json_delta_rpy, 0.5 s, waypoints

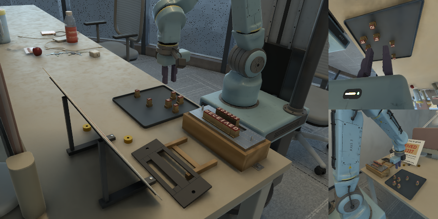R 439 -17 874, -1 2 -100, 100 -1 -1, 23. Camera 931 608 1211, -54 -69 -49, -80 59 5

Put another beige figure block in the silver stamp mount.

{"arm": {"position": {"x": 25.8, "y": -113.5, "z": -9.6}, "rotation": {"roll": -0.5, "pitch": 0.3, "yaw": 0.3}}}
